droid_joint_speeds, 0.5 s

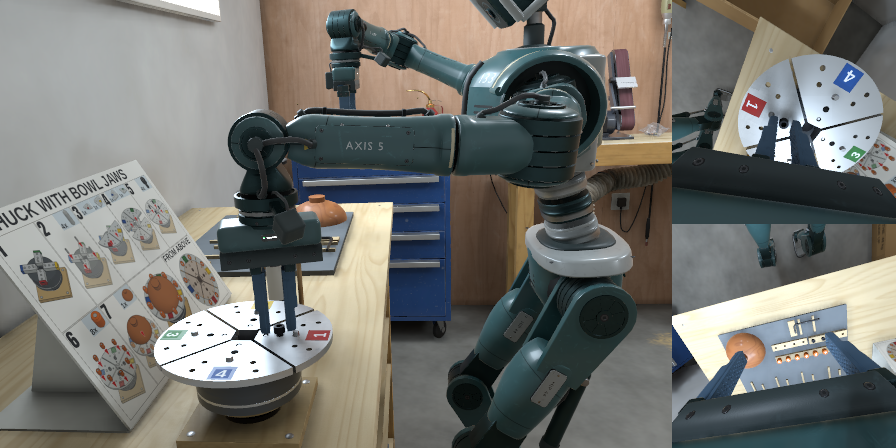R joints 116 33 -90 103 -66 98 -108, 402 -108 283, 0 0 -100, 0 100 0, 110. L joints 77 79 -72 73 86 -95 -81, 422 585 126, 0 0 -100, 96 26 0, 18. Torso joints 406. Base. Camera 262 1182 403, 14 -96 -26, -99 -12 -6

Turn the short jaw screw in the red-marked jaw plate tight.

[0.00, 0.00, 0.00, 0.00, 0.00, 0.00, 0.00, 0.00, 0.07, 0.01, -0.09, -0.01, 0.03, 0.02, 2.08, 0.83, -0.001, 0.000, 0.000, 0.000]
